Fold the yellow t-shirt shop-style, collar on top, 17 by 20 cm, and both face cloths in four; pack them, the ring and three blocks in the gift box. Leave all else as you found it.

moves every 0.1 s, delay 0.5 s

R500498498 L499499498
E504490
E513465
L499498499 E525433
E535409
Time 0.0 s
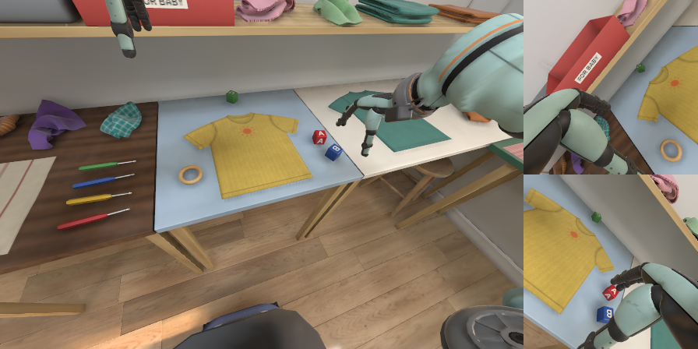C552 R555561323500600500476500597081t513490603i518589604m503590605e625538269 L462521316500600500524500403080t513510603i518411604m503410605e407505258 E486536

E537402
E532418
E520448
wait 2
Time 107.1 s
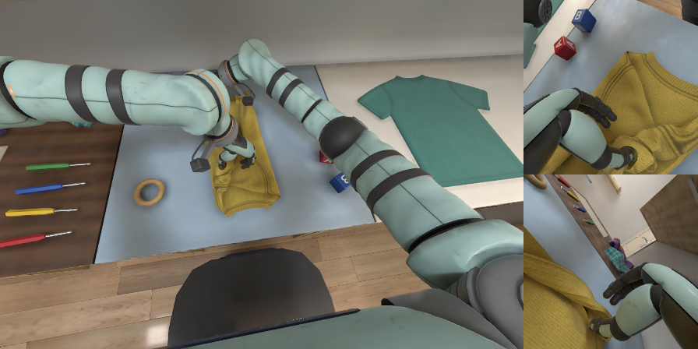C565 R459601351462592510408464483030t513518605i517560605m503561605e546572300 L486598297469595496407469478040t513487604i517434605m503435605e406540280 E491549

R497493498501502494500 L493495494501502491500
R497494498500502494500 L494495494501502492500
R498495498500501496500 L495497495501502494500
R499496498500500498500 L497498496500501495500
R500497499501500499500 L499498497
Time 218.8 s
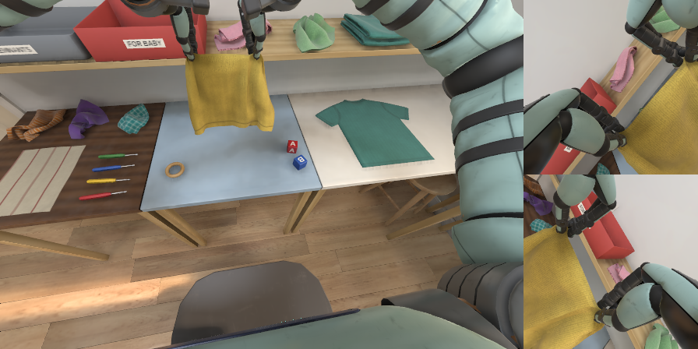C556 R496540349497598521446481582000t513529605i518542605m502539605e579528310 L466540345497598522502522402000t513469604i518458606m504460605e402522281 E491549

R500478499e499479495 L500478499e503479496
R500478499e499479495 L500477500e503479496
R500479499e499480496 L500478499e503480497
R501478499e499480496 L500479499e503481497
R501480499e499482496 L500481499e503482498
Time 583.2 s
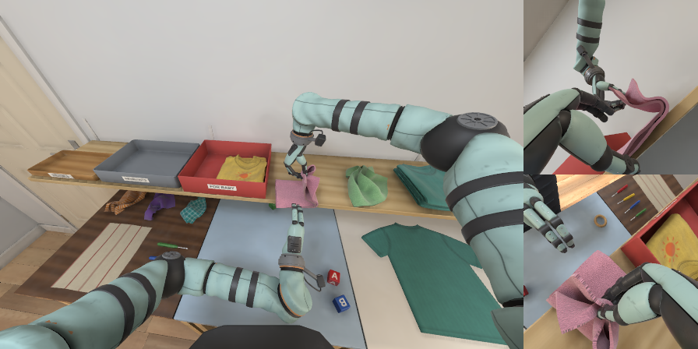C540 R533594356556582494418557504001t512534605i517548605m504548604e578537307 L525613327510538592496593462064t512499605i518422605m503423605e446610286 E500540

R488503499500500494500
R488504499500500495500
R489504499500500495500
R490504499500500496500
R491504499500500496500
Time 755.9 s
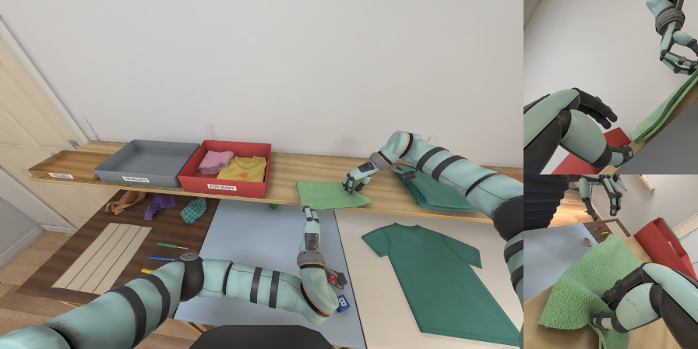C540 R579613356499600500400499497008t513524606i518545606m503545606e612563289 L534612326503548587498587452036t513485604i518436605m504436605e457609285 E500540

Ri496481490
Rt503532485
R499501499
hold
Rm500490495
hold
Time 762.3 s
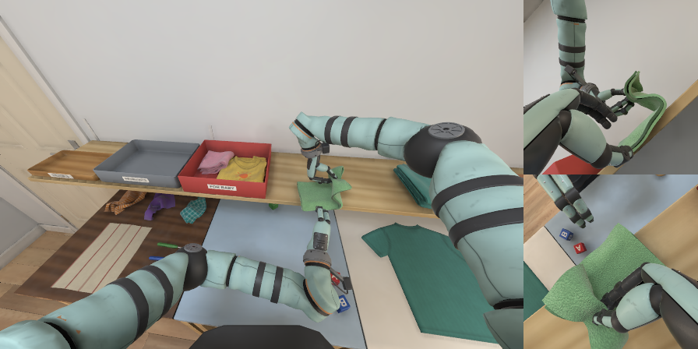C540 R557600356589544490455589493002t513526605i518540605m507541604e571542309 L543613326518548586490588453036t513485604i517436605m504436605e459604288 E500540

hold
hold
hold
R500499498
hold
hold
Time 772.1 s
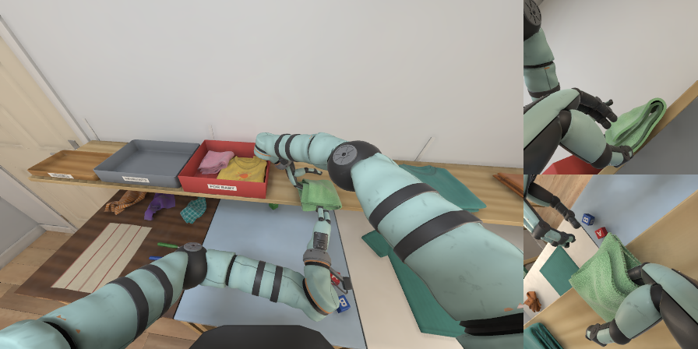C540 R545600355599507489492599489048t513510605i518570605m504570605e542549309 L543613326518548586490588453036t513485604i517436605m504436605e459604288 E500540

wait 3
L501499500t500503500i500498500m500497500
L503499502499500500500
L505498505499499500500i500498500e507494503
L507498507
L508498508500499500500
L507498509499499500500
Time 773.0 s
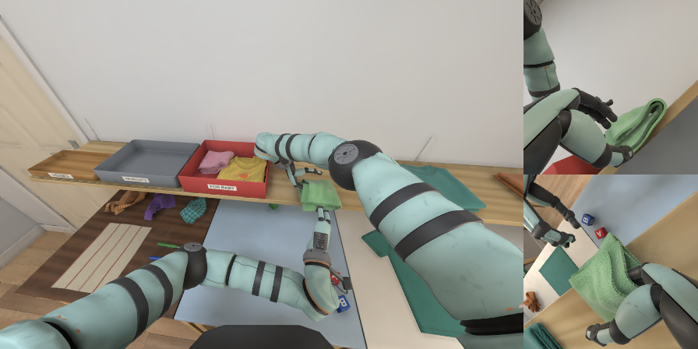C540 R545600355599507489492599489048t513510605i518570605m504570605e542549309 L544613326518548586490588453036t513485604i518436605m504436605e459604288 E500540

L506498509499499500500
L506498509
L505498509500499500500
L504498509
L504499511
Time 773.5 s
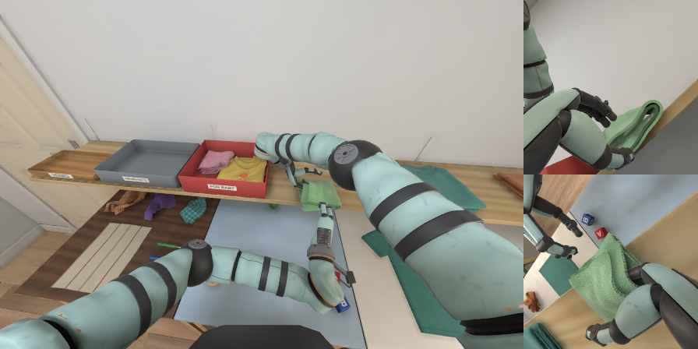C540 R545600355599507489492599489048t513510605i518570605m504570605e542549309 L547613330517549585491587452041t513487604i518434605m503433605e464601289 E500540

L504501512
L503503511
L502503509
L501504506
L501505503e504496501
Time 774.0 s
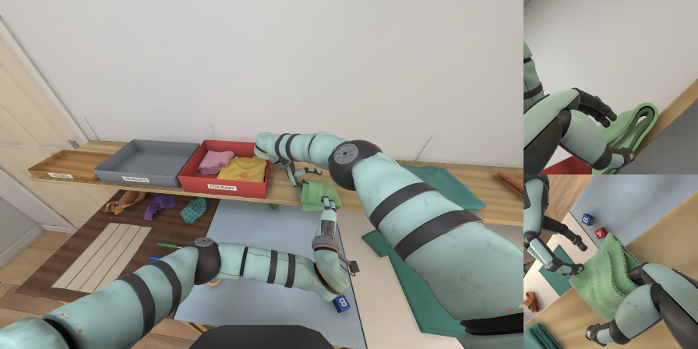C540 R545600355599507489492599489048t513510605i518570605m504570605e542549309 L550613336515550585492587451041t513487604i518434605m503433605e468598289 E500540

L500505501
L499504500
L499502499
hold
hold
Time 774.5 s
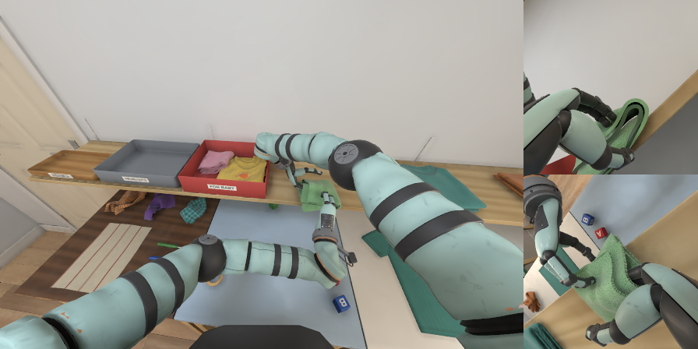C540 R545600355599507489492599489048t513510605i518570605m504570605e542549309 L552615341515550585492587451041t513487604i518434605m503433605e470597289 E500540

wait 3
L500499498i500500501m500501501
hold
hold
L499499499
hold
R499498498 Lm500501499
R497498498 Li501501499
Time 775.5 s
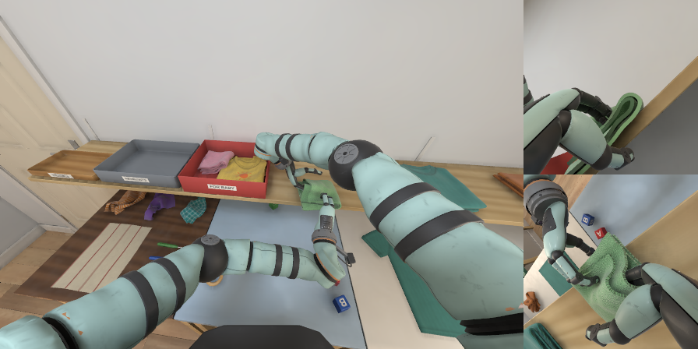C540 R545600355599507489492599489048t513510605i518570605m504570605e542549309 L552617342515550585492587451042t513487604i518433606m503433606e471597289 E500540

R495499497501500501500
R494499497501500502500
R492498497500500502500 Lm500501500
R491498496500500502500 Li500501500
R491498496500500502500
R491498497501500502500
R491498497501500502500 Li499501500
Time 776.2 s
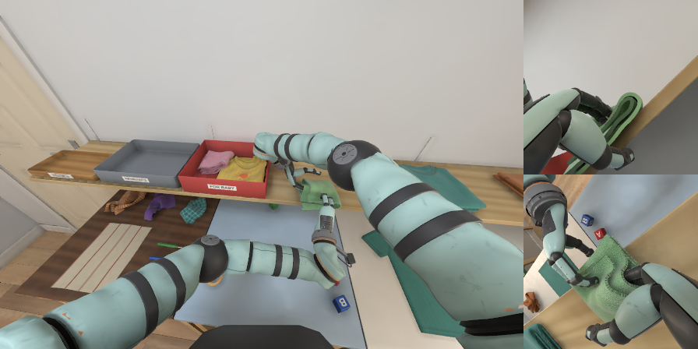C540 R544600355599508489491599489048t513510605i518570605m504570605e542549309 L552617342515550585492587451042t513488604i518433605m503433605e470597289 E500540

R491498497500500503500
R491498497500500504500
R491498497501500504500 Lm500502499
R491497497502500505500
R491497498502500505500
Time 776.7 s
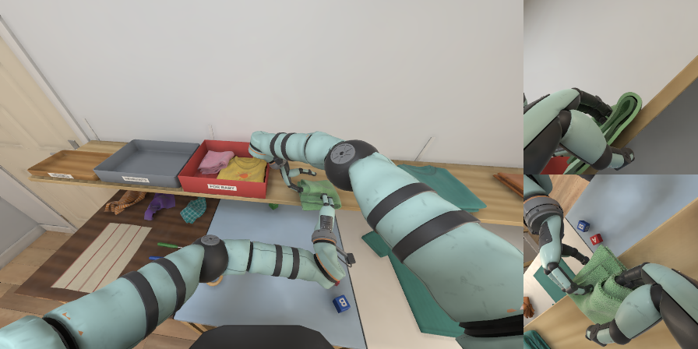C540 R540600354599512489487599490048t513510605i518570605m504570605e540549309 L552617342515550585492587451042t513488604i518433605m503433605e470597289 E500540

R492497498501500505500 Lm500501500
R492497498501500505500
R493497498501500504500
R495497498
R497497498500500501500 Lm500500501
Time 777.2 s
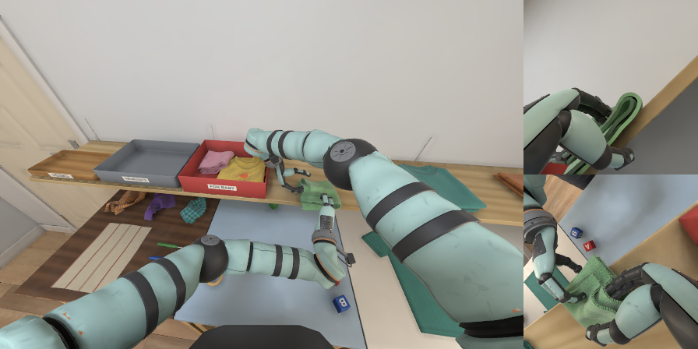C540 R534600354597520490479597491048t513510605i518570605m504570605e539547308 L552617342515550585492587451041t513488604i517433605m503434605e470597289 E500540

R499498498500500501500
hold
Li500502501
hold
Rt504501500i500503500 Li501502500
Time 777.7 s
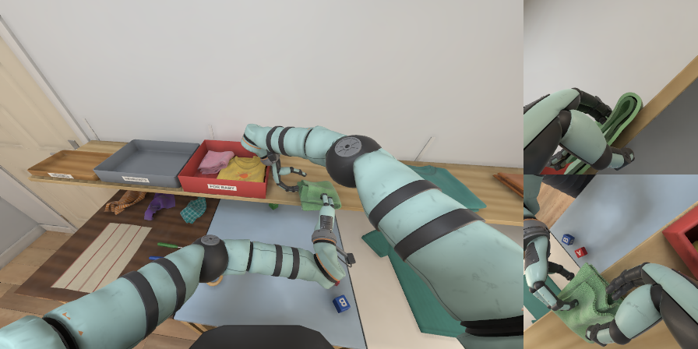C540 R531600353596526490473596493048t513510605i518570605m504570605e540546308 L552617342515550585492587451041t513488604i517433605m503434605e470597289 E500540

Rt526515499i501514499m500510501
Rt543535488i502530493m500529499 Lm500500499
Rt542553473i504539484m500546490
Rt519561462i504536479m500546482 Li499500500
Rt493552464i503522484m500532481
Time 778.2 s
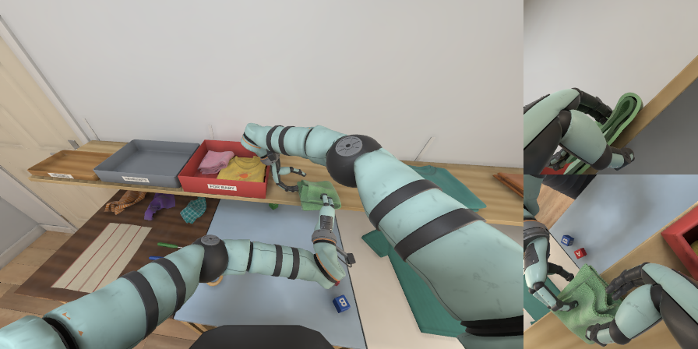C540 R530599353596527490472596493048t513510605i518570605m504570605e540546309 L552617342515550585492587451041t513488604i518434606m503434606e470597289 E500540

Rt484531479i501511490m500523483
Rt488512494i499503498m500518486
Rt496496505i496485511m500499500 L499499500499500500500
Rt496483510i493458520m500457502
Rt488471510i493435517m501430478 L499499500500500500500
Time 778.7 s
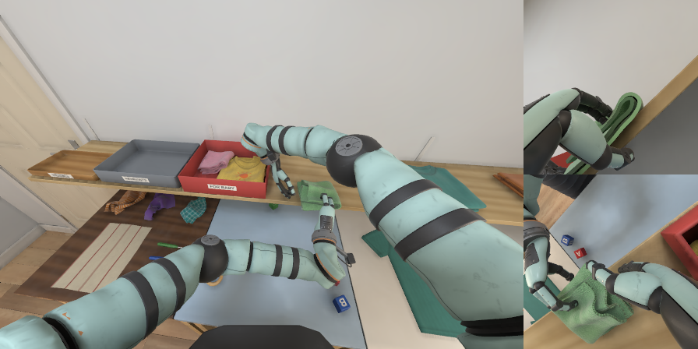C540 R531599354596527490472596493024t561574570i522613589m504608602e540546309 L552617342515550585492587451041t513488604i518434605m503433605e470597289 E500540

Rt477462503i497439507m502435462 Li501500500
Rt476466496i500461499m502466459
Rt482476496i500485498m501492477 L500498498m500501501
Rt489488496i500496499
Rt494495498i500497499
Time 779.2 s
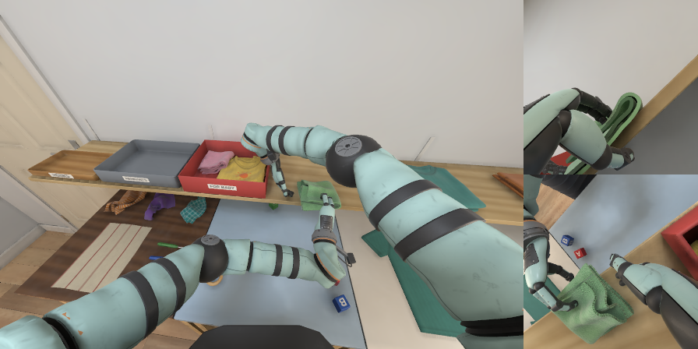C540 R530600354596527490472596493000t544573573i515580606m504571604e540546309 L552617342515550585492586450041t513488604i517434606m503433605e471597289 E500540

Ri500498499
R500500499500500501500t499498499i500497499
R500501500501500502500t499499499 Li500501499
R501503500501500503500
R501506500501500505500 Lm500500499
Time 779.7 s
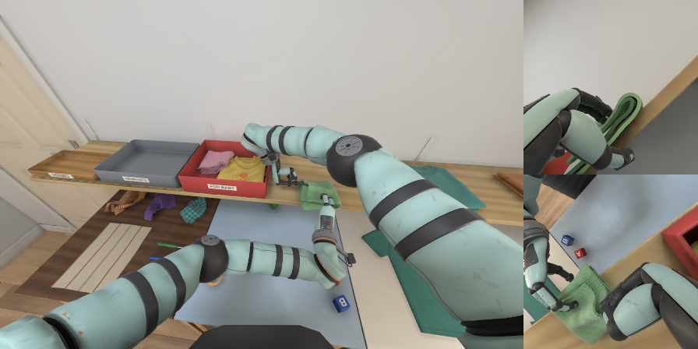C540 R530599353596527490472596493000t519539569i514543605m505537563e540546309 L552617342515550585491586451042t513488604i518433606m503434606e471597289 E500540

R501508501501501506500
R502508502501501507500 Li499501500
R502509502501500507500
R502509502502500507500 Li499501501
R502508502502500507500
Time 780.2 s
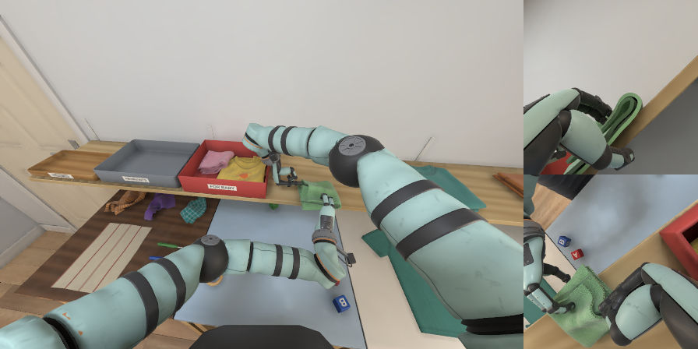C540 R531602354594532490467594494000t518537568i514540605m505537563e542547309 L552617342515550585491586451041t513488604i518433605m503434606e471597289 E500540

R502508502501500506500
R501506501501500505500 Li500501500
R501504500501500504500
R500502500500500503500
hold
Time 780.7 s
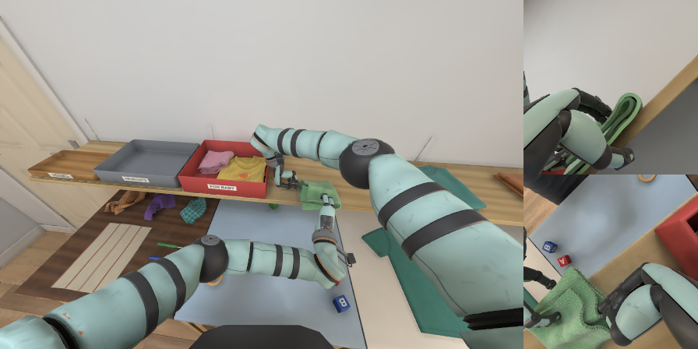C540 R531607356590543490456590496000t518537567i514540605m505537563e547549310 L552617342515550585491586451041t513488604i517433605m503433605e471597289 E500540

Li501500500m500500501
hold
hold
R501499498
R502500498
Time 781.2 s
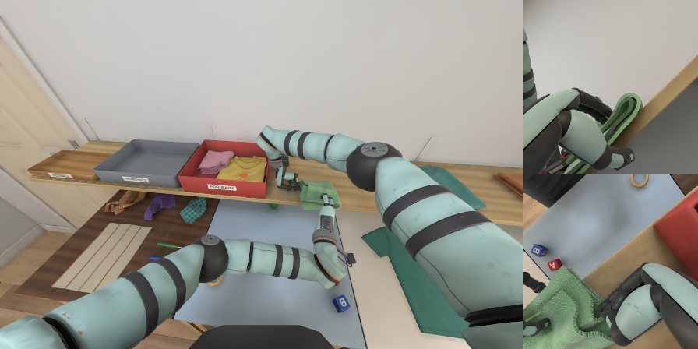C540 R532611357586550491449586496000t518537567i514540605m505537563e551551311 L552617342515550585491586451041t513488604i518434605m503433605e470597289 E500540

R503501499 Lm500501500
R504501499501500500500
R505500498
R506499498 Lm500501499
R506499498
R506498499
R506498499 Li499500500
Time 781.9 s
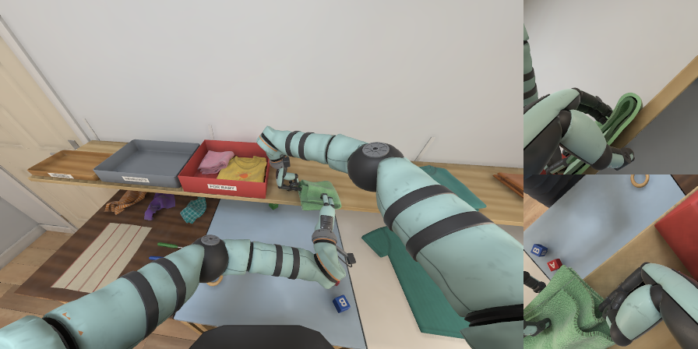C540 R533611357586550491449586497000t518537567i514540605m505537563e553551311 L552617342515550585491586451041t513488604i518433605m503433606e471597289 E500540

R505498499
R503499499
R502499498
R501498498
hold
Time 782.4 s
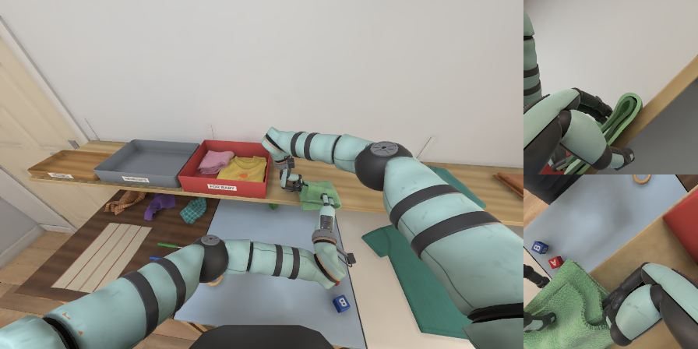C540 R536611357586550491449586497000t518537567i514540605m505537563e557551311 L552617342515550585491586451041t513488604i518433605m503434605e470597289 E500540

hold
Li501501499
hold
Lm499500500
L499498499
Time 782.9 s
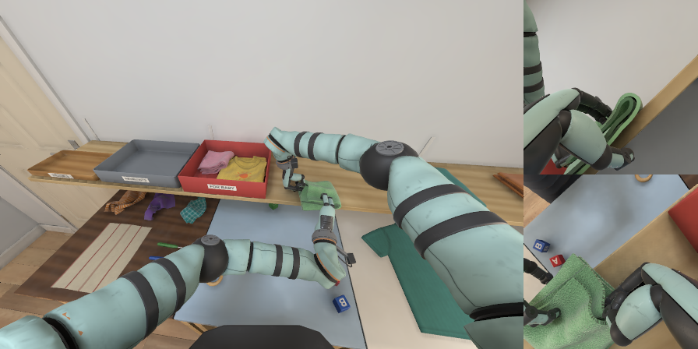C540 R538612357586550491449586497000t518537567i514540605m505537563e558551311 L552617342515550585491586451041t513488604i517433605m503434605e470597289 E500540

R500498497 L499497499
R500497496 L499495499i500500501
R500497495 L499494499m501500501
R499498493499500499500 L499494499
R499498493 Lm501500500
R500498493 L499497499
R500498492
R500498492e506504500
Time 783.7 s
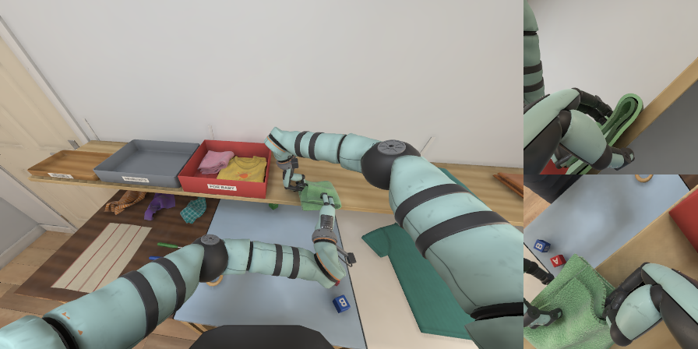C540 R538611356586550491449586497000t518537567i514540605m505537563e559550311 L552616342515550585491586450041t513488604i518433605m503433605e470597290 E500540

R500499493e506504499 L499498499
R500499493
R499498493
R499498492
R499499492
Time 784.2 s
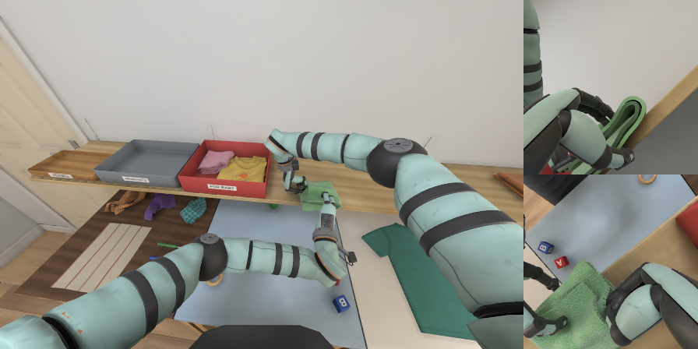C540 R538611353586549491450587496000t518537567i514540604m505537563e562550311 L552615342515550585491586450041t513488604i518433606m504433605e470596290 E500540

R499499493
R499498493
R500498493
R499499493
R499499494
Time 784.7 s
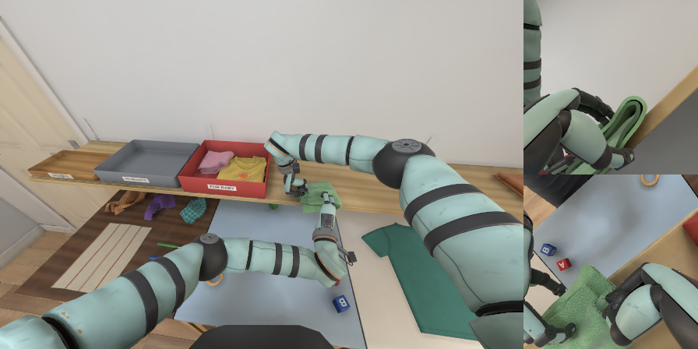C540 R538611350586549491450587496000t518537567i514540604m505537563e564550311 L552615342515550585491586450041t513488604i518433606m504433605e470596290 E500540

R499498495
R499498496
hold
hold
hold
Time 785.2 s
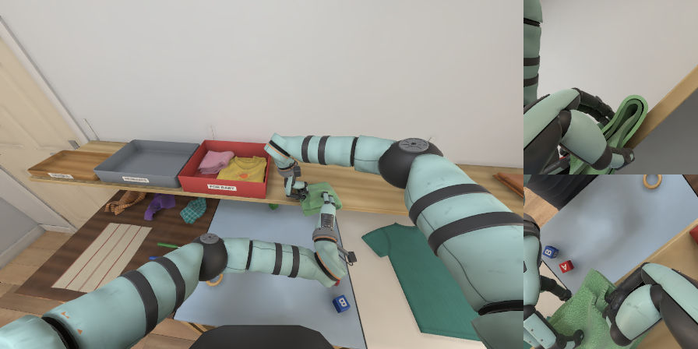C540 R538611346586549491450587496000t518537567i514540604m505537563e567549311 L552615342515550585491586450041t513488604i518433606m504433605e470596290 E500540

hold
hold
R498499499
hold
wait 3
L499499499
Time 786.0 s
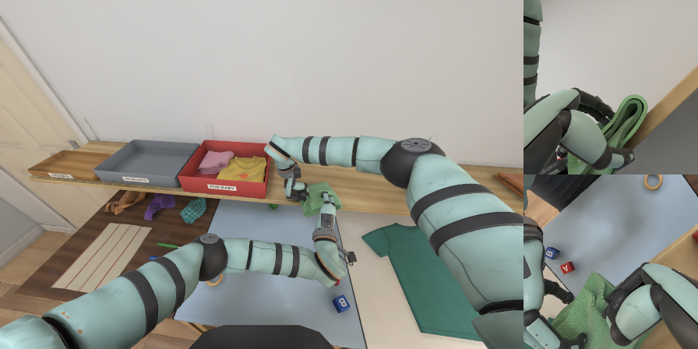C540 R538611346586549491450587496000t518537567i514540604m505537563e567549311 L552615342515550585491586450041t513488604i518433606m504433605e470596290 E500540

L499501499
L499502498
L499502498
L499502499
hold
L499500499
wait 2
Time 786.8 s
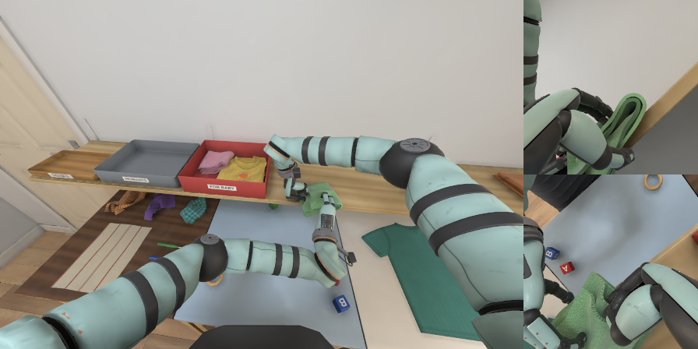C540 R538611346586549491450587496000t518537567i514540604m505537563e567549311 L552616342515550585491586451041t513488604i518433606m504433605e470597289 E500540

hold
R499498497
R499498496 Li499500499
R500499494
R500499492
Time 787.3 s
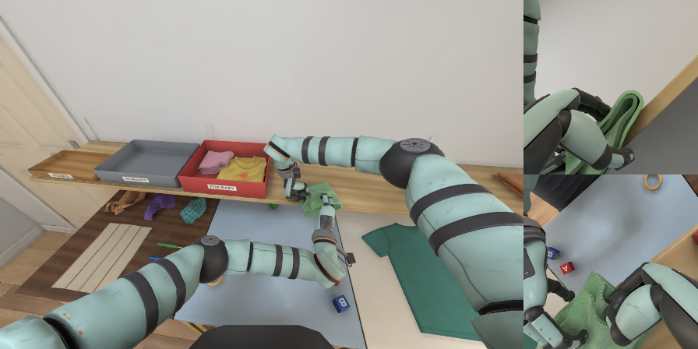C540 R538611346586549491450587496000t518537567i514540604m505537563e567549311 L552617342515550585491586451042t513488604i518433606m504433605e470597289 E500540

R499499491500500501500 Li500501500
R498499491
R498499491
R499499491 Lm499501500
R498499492
R497500492
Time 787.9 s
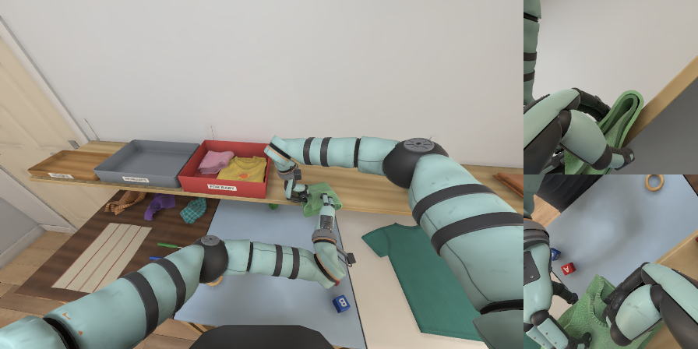C540 R538611343586550491450586496000t518537567i514540604m505537563e569549310 L552617342515550585491586451042t513488604i517433605m504433605e470597289 E500540

R496500492 Li500501500
R495499492 Li500501501
R494499492
R493499493 Lm501501501
R492499494 Lm501501500
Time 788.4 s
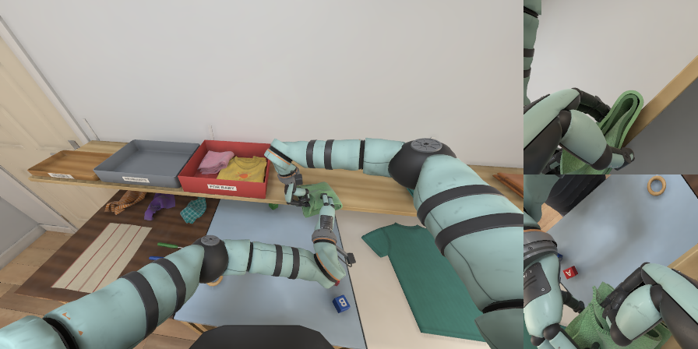C540 R538612340586550491449586496000t518537567i514540604m505537563e571549310 L552617342515550585491586451042t513488604i517433605m503433605e470597289 E500540

R492499496
R492498497
R492498497 Li501501500
R492498497
R492497497
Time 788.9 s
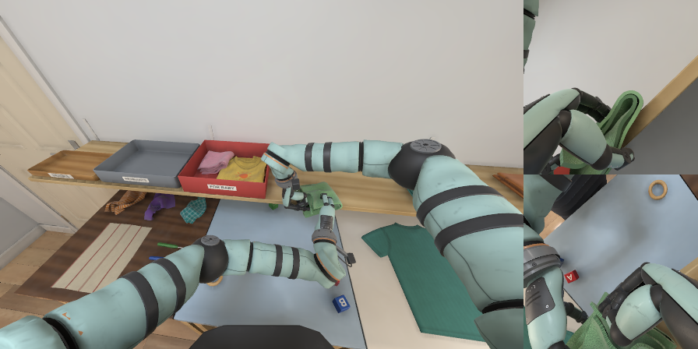C540 R535612336586550491449586496000t518537567i514540604m505537563e570550310 L552617342515550585491586451041t513488604i517434606m503433606e470597289 E500540

R492497497 Li500500499m500499500
R492497498 Lm500499500
R493498499
R495498499
Lm500501500
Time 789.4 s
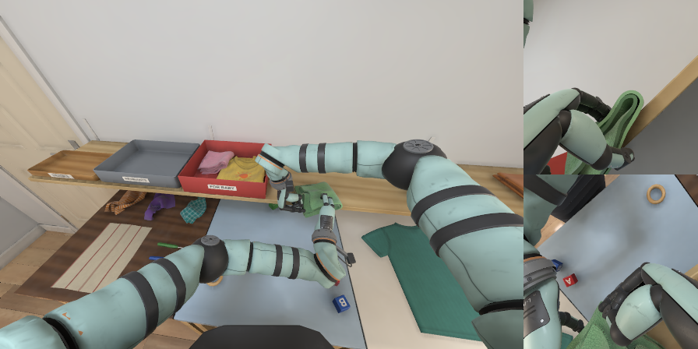C540 R531612334586550491449586496000t518537567i514540604m505537563e567550311 L552617342515550585491586451041t513488604i518434606m504434605e470597289 E500540

hold
Li499501500
hold
Lt500497501i500503501m500503500
L499497499t500495501i500505501m500505500
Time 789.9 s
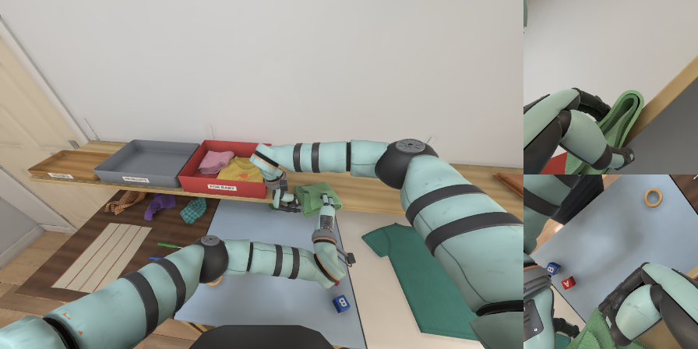C540 R528612334586550491449586496000t518537567i514540604m505537563e565550311 L552617342515550585491586451042t513488604i518433605m504433605e470597289 E500540

L499496499t500495500i500505500m500505500
L499496499t500495500i500506500m500505500
L499496498t500495500i500507500m500506500
L499496498i500506500m500506500
L498496499t500496500i500507500m500506500
L498496499t500495499i500508499m500506499
L499496499t500495499i500508499m500506499
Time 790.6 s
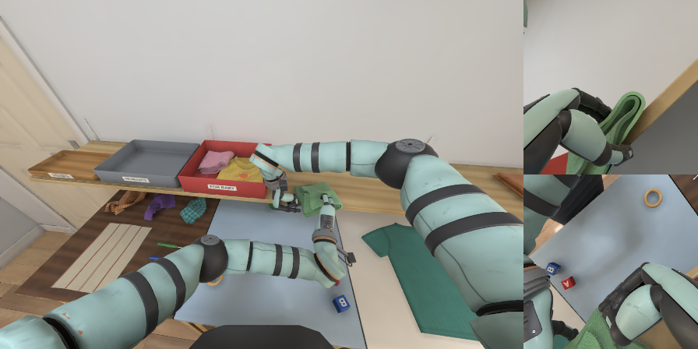C540 R528612334586550491449586496000t518537567i514540604m505537563e565550311 L552616342515550585491586450033t513483605i518437606m504437606e470597289 E500540

L499495499i500508499m500506499
L499495499m500505500
L499496499t500497501i500506500m500505500
L499496498i500506500m500505500
Lt500496500i500507499m500506499
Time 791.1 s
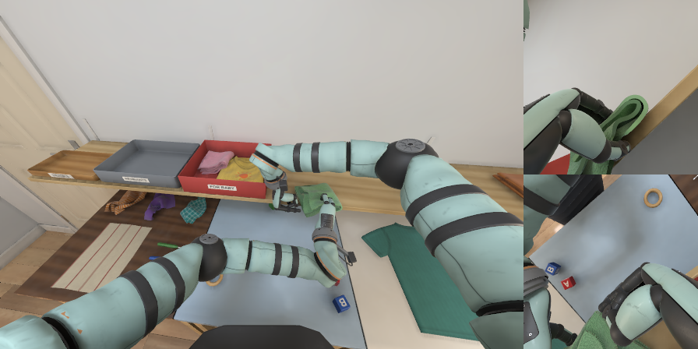C540 R528612334586550491449586496000t518537567i514540604m505537563e565550311 L552615342515550585491586450020t513478604i518445606m504444606e470597290 E500540

Lt500493500i500509499m500506500
Lt500492499i500509498m500506499
Lt500497499i499504499m500507499
Lm500508499
Lt500493498i499506498m500503498
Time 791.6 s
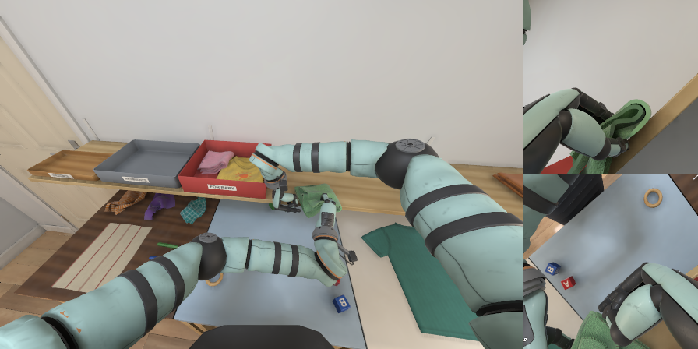C540 R528612334586550491449586496000t518537567i514540604m505537563e565550311 L552614342515550585491586450012t513475605i518451607m504450606e469596290 E500540

Lt500485497i499511497m500505497
Lt501478493i499515494m500506495
Lt502475491i498518493m500509495
hold
hold
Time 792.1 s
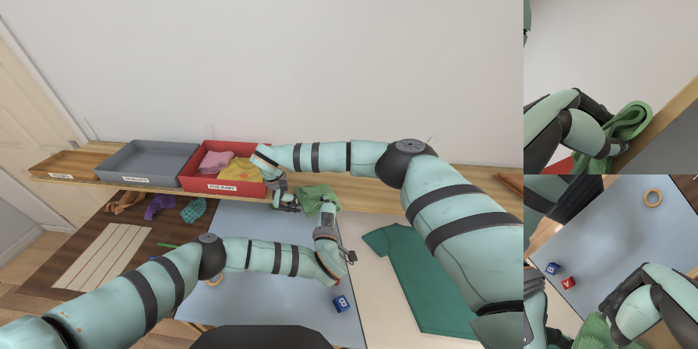C540 R528612334586550491449586496000t518537567i514540604m505537563e565550311 L552613342515550585491587451010t513476605i518453607m503454607e469596290 E500540

hold
L499498499
L499496499
L499494499
L499493499
L499492499499500501500e500493505
L499491499e501490507
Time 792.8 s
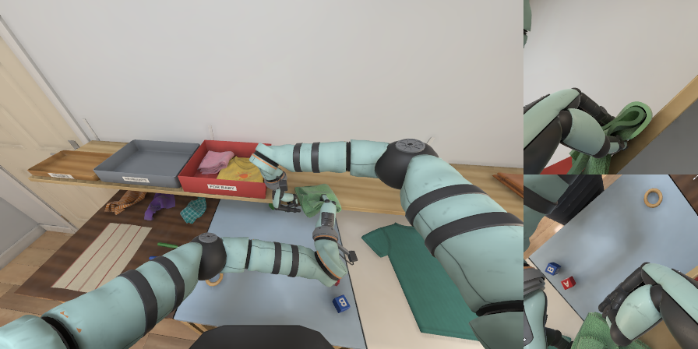C540 R528612334586550491449586496000t518537567i514540604m505537563e565550311 L552613342515550585491587451006t512473605i517454607m502453606e469596290 E500540

L500490498499500500500e501491506
R499499499 L499490499499500500500e500492506
L499491500498500500500e500491506
L499491500498500500500e500491506
L499491500498500501500e501491505
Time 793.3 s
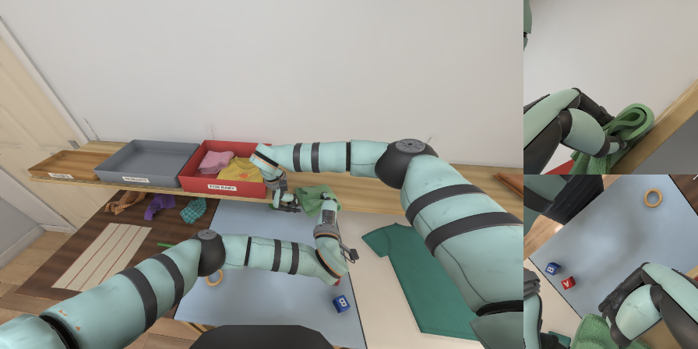C540 R528612334586550491449586496000t518537567i514540604m505537563e565550311 L552610342515551585491586450006t512473605i517454606m502454606e469594292 E500540

L500492501498500501500e501491505
L500493500498500500500e501491505
L499495500e501493504
Le501495502
hold
